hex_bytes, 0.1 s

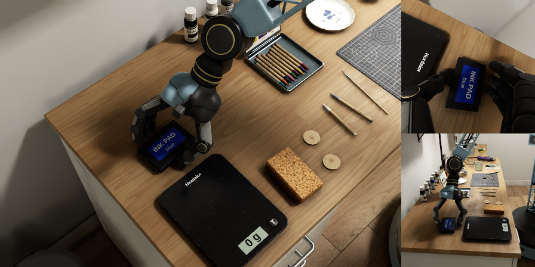R -78 858 525, -46 83 -33, -81 -24 53, 80, tips 0 -53 176, 30 50 178, 0 51 178, -30 51 178. Camera 895, 0 84 54, 100 0 0

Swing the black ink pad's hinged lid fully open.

8037F57FE80080080077E800800800800800800800800800800800800
